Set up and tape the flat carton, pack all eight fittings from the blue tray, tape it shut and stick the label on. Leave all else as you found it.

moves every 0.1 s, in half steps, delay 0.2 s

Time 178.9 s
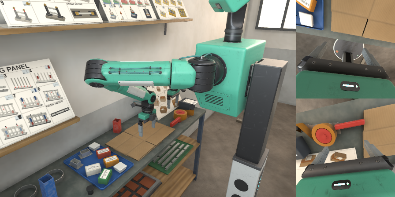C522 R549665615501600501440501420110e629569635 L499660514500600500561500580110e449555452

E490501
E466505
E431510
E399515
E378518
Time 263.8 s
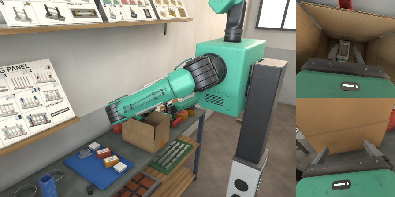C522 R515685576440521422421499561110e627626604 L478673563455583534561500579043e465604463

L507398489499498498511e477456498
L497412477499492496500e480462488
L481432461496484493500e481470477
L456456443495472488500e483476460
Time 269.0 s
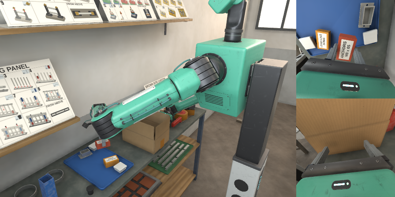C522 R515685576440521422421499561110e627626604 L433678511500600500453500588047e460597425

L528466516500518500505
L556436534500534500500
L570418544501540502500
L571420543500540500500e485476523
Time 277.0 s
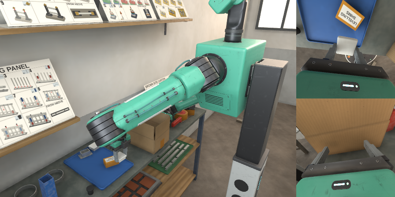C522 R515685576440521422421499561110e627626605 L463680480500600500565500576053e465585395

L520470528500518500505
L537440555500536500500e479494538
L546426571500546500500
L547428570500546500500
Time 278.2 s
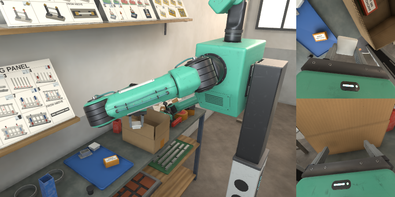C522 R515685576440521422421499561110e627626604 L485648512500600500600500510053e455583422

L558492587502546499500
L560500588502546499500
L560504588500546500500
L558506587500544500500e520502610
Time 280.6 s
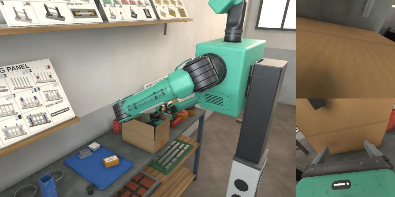C522 R515685576440521422421499561110e627626605 L511691553499600500580500440062e472607474

L502390499e473452502
L500390500499500498510
L495396497
L485406494
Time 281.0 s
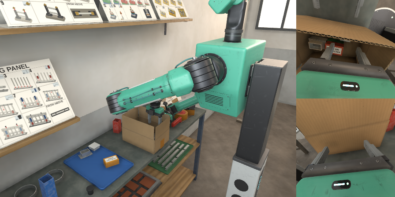C522 R515685576440521422421499561110e627626605 L511668553500600500580500439073e465597474

L464426488
L442448483
L416470476
L403486471500500500503
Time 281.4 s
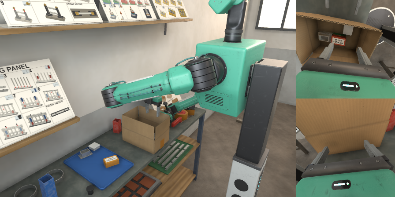C522 R515685576440521422421499561110e627626605 L506650551500600500579500439074e460588472

L395492470e477474441
L395494470e481474446
L396494471
L396496471
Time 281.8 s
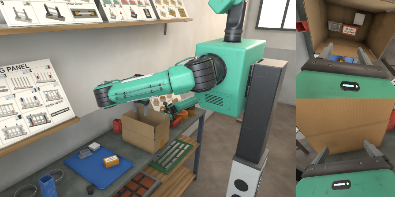C522 R515685576440521422421499561110e627626605 L485647546500600500579500439077e455582460

L396500471
L399506472500502500500
L405520472
L410536473
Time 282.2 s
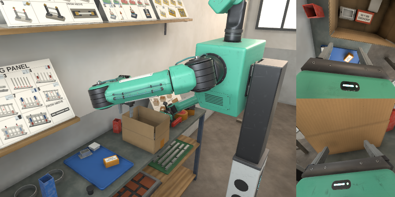C522 R515685576440521422421499561110e627626604 L463647541500600500579500439077e452578450

L414552475
L418560476e504516499
L420566475e505518506
L418566476500502503500
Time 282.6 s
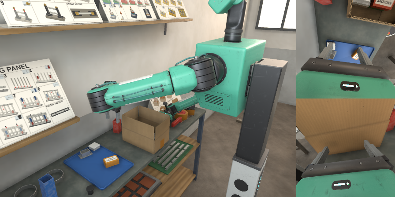C522 R515685576440521422421499561110e627626604 L444656536501600500579499438077e452580445

L420566478
L420566478
L420564478
L425560478
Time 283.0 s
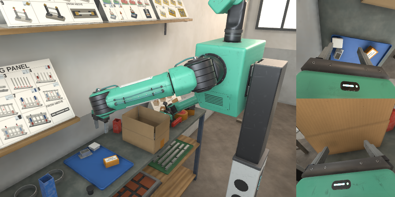C522 R515685576440521422421499561110e627626605 L427670531500600499578499438077e454584446

L455536486
L486512493
hold
hold
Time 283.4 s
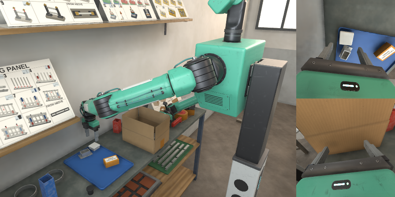C522 R515685576440521422421499561110e627626605 L414681528500600500578499438077e456590452

L503498500
hold
L503512500500498500500
L504534499500494500500
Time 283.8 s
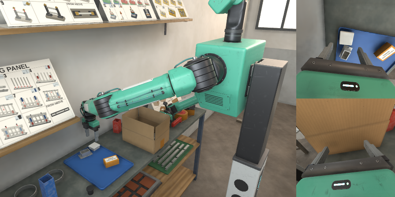C522 R515685576440521422421499561110e627626605 L414681528500600500578500438077e456590452

L506550498500492500500
L505550496500494500500
L503544497
L500540497e515518531
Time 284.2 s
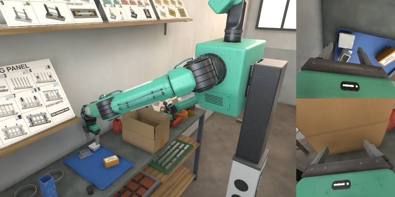C522 R515685576440521422421499561110e627626605 L414688528500600499581499441077e458594455

L502530499
L502512499
hold
hold
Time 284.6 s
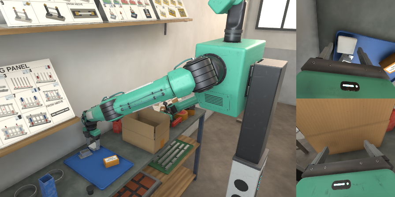C522 R515685576440521422421499561110e627626605 L414696528500600499581499441077e461597459

L502496499500500500473
L502498499
hold
hold
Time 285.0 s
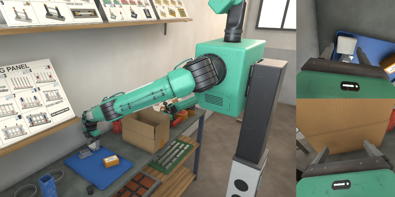C522 R515685576440521422421499561110e627626605 L414696528500600499581499441060e461598459

L503480497
L502448499501498502494
L500420500
L500412497500500500500
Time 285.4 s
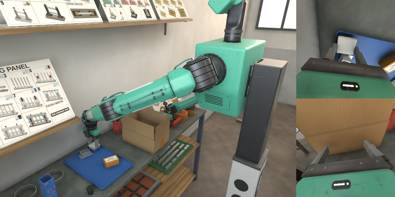C522 R515685576440521422421499561110e627626605 L414694528500600499581500442053e461597459

L503432497
L503466497
hold
hold
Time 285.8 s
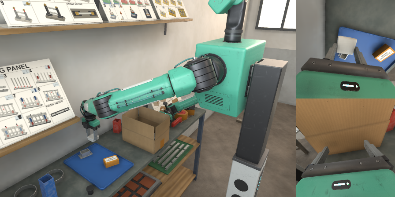C522 R515685576440521422421499561110e627626605 L414679528500600500581500442053e456590451

L530468514500500500505
L558436527e488468492
L574418533
L574420533
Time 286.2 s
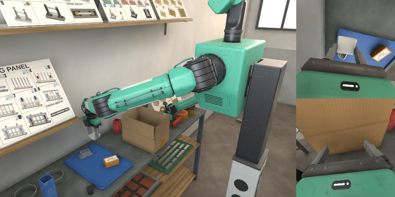C522 R515685576440521422421500561110e627626605 L418675530500600500581500442053e455589450

L573422536
L572424537502502499500
L573424536
L574426533e494472521
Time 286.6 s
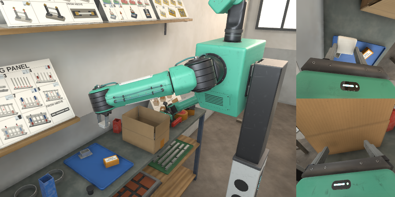C522 R515685576440521422421499561110e627626604 L433659537499600500581500442053e453581448

L579436536
L583452538499502498500
L588472541
L594488545
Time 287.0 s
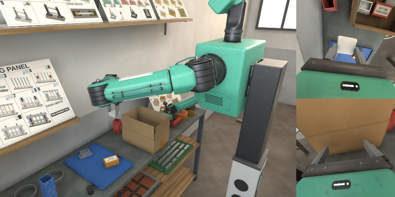C522 R515685576440521422421499561110e627626605 L449645544500600500581501441053e452576451

L596500545e513508557
L599502545
L599504545
L599506545500502500500
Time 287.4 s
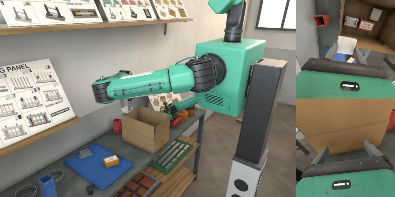C522 R515685576440521422421499561110e627626605 L468643554500600500580500440053e453577460

L588514541
L576526536
L556548524e525528539
L534570513e523534525
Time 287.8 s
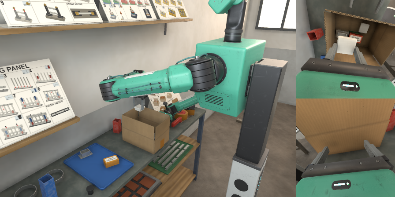C522 R515685576440521422421499561110e627626605 L488645563500600499580500440053e458580473

L515590503e523544512
L504602499e524550507
L502608496e525552505
L500606497e528550506
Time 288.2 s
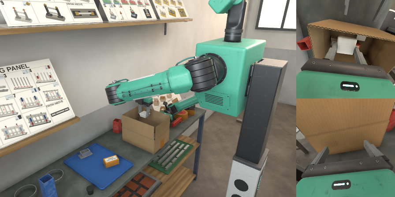C522 R515685576440521422421499561110e627626605 L494661566500600499580499440053e463587480

L499602496
L501598494
L502582496
L500560497501500502510
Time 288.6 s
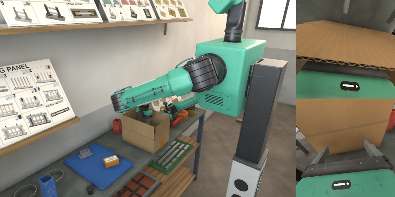C522 R515685576440521422421499561110e627626605 L494684566500600499580499440053e469598481

L499532498501502502509
L500510497
hold
L500490497
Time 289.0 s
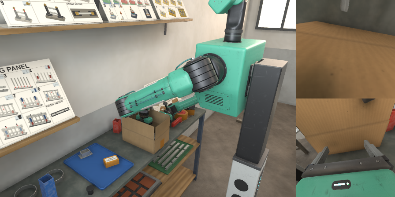C522 R515685576440521422421499561110e627626605 L494695566500600500579500439062e474605482

L499452498
L499410498e469456494
L500388500e464444494
L502386499500498500505e468446495
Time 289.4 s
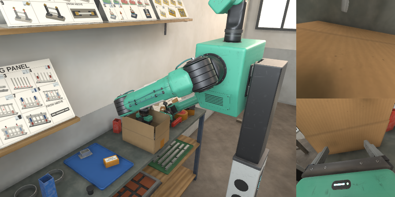C522 R515685576440521422421499561110e627626605 L494689566499600500579500439062e473603481

L502388499e472450494
L499390496500500497500e474450493
L492404484500502497500
L482422468503506497500
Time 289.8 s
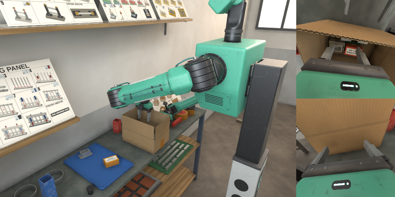C522 R515685576440521422421499561110e627626605 L494666566499600500580500440067e465592480

L467450444505508496500
L455472423505512493503
L446486409506514492500
L444490406506514492500
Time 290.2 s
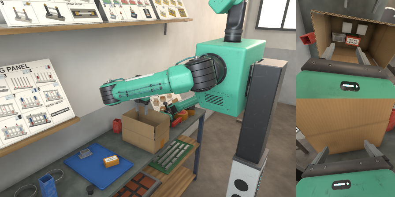C522 R515685576440521422421499561110e627626605 L489652558502600502577500436067e459584471

L445494405506514492500e480482390
L445498408508514494500
L446508409508514494500
L449522413506514492500
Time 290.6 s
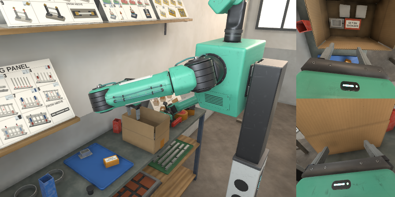C522 R515685576440521422421499561110e627626605 L477650539508599507570500428070e453581448

L451536416505514491500
L452550420505514491500
L454558422506514492500
L455560420505514493500e514502442
